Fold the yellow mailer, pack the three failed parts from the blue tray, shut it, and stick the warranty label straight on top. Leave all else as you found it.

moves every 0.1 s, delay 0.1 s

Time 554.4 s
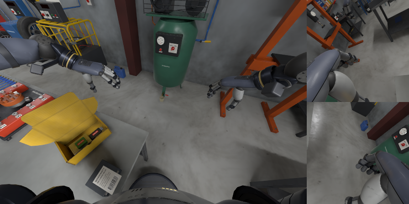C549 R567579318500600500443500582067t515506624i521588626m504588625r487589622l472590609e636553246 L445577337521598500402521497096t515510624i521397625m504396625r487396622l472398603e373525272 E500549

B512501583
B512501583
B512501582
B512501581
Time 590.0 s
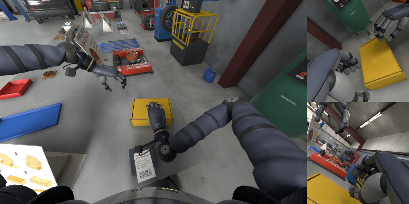C549 R495610329479557580487418555025t515527624i521567625m504567625r488568621l472570609e578580309 L451587351509600501402509480054t515488625i521419625m504419625r487418622l473416609e379529284 E500549

R504496498510497502500e509507494 L499480506499498507500
hold
R499500500 L499500500500500500500
hold
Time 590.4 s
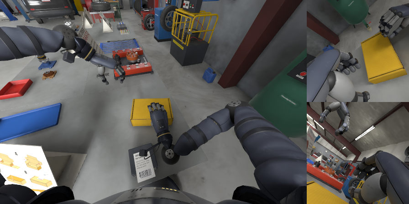C549 R496609328475547585487412545026t515527625i521567625m504567625r488568621l472570609e581583306 L450579353500600500403500477054t515488625i521419625m504419625r487418622l473416609e383522285 E500549

hold
B494500500
B484500500
B472500500
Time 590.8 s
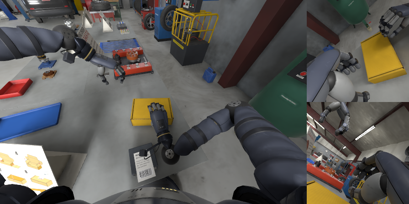C549 R496609328475547585487412545026t515527625i521567625m504567625r488568621l472570609e582583306 L450580353500600500403500477054t515488625i521419625m504419625r487418622l473416609e383522285 E500549

B462500500
B453500500
B446500500
B440500500
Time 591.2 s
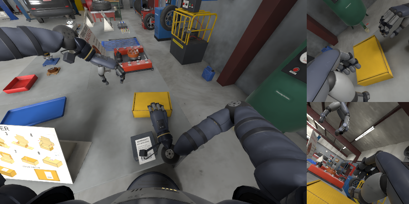C549 R496609328475547585487412545026t515527625i521567625m504567625r488568621l472570609e582583309 L450580353500600500403500477054t515488625i521419625m504419625r487418622l473416609e383522288 E500549

B436500499
B434500499
B434500500
B437500500
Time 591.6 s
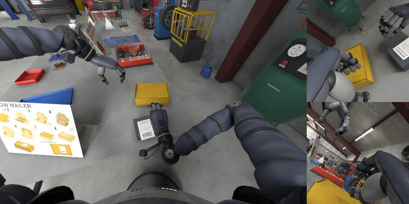C549 R496609328475547585487412545026t515527625i521567625m504567625r488568621l472570609e582583310 L450580353500600500403500477054t515488625i521419625m504419625r487418622l473416609e383522289 E500549

B442500500
B449500500
B457500500
B467500500
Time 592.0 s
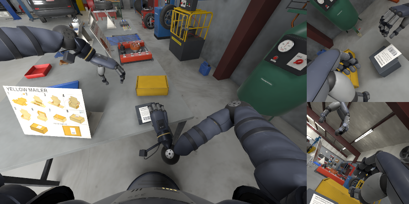C549 R496608329475547585487411545026t515527625i521567625m504567625r488568621l472570609e582583309 L450579353500600500403500477054t515488625i521419625m504419625r487418622l473416609e383522288 E500549

B478500500
B489500500
hold
hold
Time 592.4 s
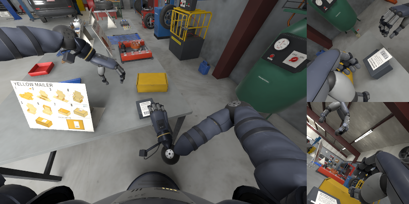C549 R496608329475547585487411545026t515527625i521567625m504567625r488568621l472570609e582583307 L450579353500600500403500477054t515488625i521419625m504419625r487418622l473416609e383522286 E500549

hold
hold
hold
hold
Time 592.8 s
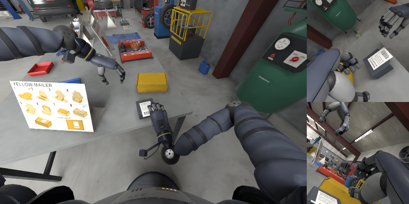C549 R496609328475547585487412545026t515527625i521567625m504567625r488568621l472570609e582583306 L450580353500600500403500477054t515488625i521419625m504419625r487418622l473416609e383522285 E500549

hold
R500517499e504517491
R500533498e507534480
R500540499e508538475
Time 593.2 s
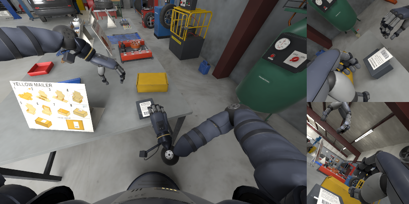C549 R496614328475547585487412545026t515527625i521567625m504567625r488568621l472570609e582586305 L450580353500600500403500477054t515488625i521419625m504419625r487418622l473416609e383522285 E500549

R499539502e505533476
R498538506
R497535509
R497521507
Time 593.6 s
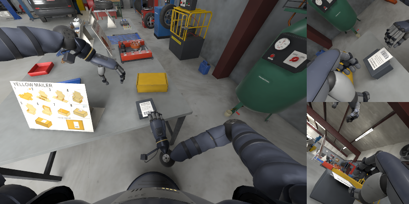C549 R495630330475547585487411545026t515527625i521567625m504567625r488568621l472570609e584600296 L450580353500600500403500477054t515488625i521419625m504419625r487418622l473416609e383522285 E500549

hold
hold
hold
hold
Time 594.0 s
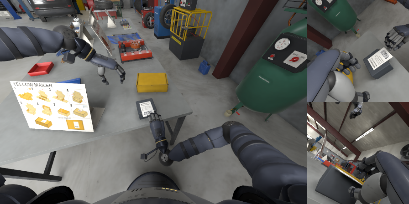C549 R494634331475547585487412545026t515527625i521567625m504567625r488568621l472570609e582602294 L450580353500600500403500477054t515488625i521419625m504419625r487418622l473416609e383522285 E500549

hold
R497500511
R494500522
R493500523e493495508
R494500517e494495507
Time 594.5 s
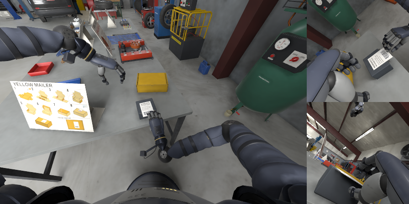C549 R493634336475547585487412545026t515527625i521567625m504567625r488568621l472570609e582601296 L450580353500600500403500477054t515488625i521419625m504419625r487418622l473416609e383522285 E500549

R497500509
hold
hold
Rt500505500i500497500m500496500r500496500l500495500
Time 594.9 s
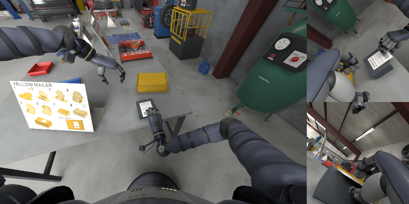C549 R492634341475547585487412545026t515527625i521567625m504567625r488568621l472570609e580600297 L450580353500600500403500477054t515488625i521419625m504419625r487418622l473416609e383522285 E500549

Rt500506500i500496500
Rt500506500i500496500m500495500r500496500l500494500
Rt500505500i500496500m500495500r500496500l500494500
Rt500505500i500496500m500495500r500496500l500494500
